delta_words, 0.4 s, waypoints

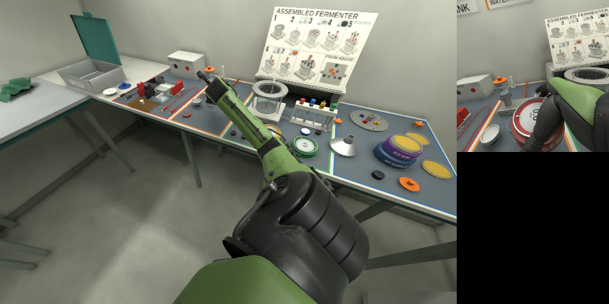R -58 382 702, -44 70 56, 69 -14 71, 96, tips 7 -14 121, 21 116 118, 3 106 123, -14 103 120. Base. Camera 517, 0 75 66, 100 0 0

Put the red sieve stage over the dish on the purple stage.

R left 30 up 49 near 27 ccw 3 close 1t498514502m501489500r501488501 B500500500
